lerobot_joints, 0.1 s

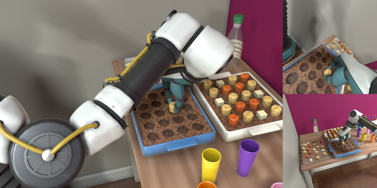R joints 26 45 89 78 -92 -60, 481 -396 51, 0 0 -100, 42 91 0, 9, tips 15 31 124, 15 64 125, 7 45 62, -10 43 56, -22 42 51. Torso joints 259. Base. Camera 71 -700 487, 55 56 -61, 67 -74 -8
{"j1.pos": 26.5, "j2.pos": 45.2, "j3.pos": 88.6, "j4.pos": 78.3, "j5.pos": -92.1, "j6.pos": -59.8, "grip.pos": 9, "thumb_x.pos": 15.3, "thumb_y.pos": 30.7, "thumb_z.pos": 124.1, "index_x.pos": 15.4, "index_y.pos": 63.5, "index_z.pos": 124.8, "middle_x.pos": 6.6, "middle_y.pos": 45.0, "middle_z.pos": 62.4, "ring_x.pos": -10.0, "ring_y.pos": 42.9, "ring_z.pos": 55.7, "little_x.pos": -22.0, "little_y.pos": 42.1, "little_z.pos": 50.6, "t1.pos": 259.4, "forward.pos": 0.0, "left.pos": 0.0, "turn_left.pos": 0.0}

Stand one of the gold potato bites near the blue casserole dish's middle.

{"j1.pos": 26.3, "j2.pos": 44.8, "j3.pos": 88.4, "j4.pos": 77.9, "j5.pos": -91.8, "j6.pos": -60.1, "grip.pos": 0, "thumb_x.pos": 15.3, "thumb_y.pos": 35.7, "thumb_z.pos": 123.1, "index_x.pos": 16.4, "index_y.pos": 58.5, "index_z.pos": 123.8, "middle_x.pos": 6.6, "middle_y.pos": 45.1, "middle_z.pos": 62.4, "ring_x.pos": -10.1, "ring_y.pos": 43.2, "ring_z.pos": 55.6, "little_x.pos": -21.4, "little_y.pos": 41.3, "little_z.pos": 51.3, "t1.pos": 259.4, "forward.pos": 0.0, "left.pos": 0.1, "turn_left.pos": 0.0}
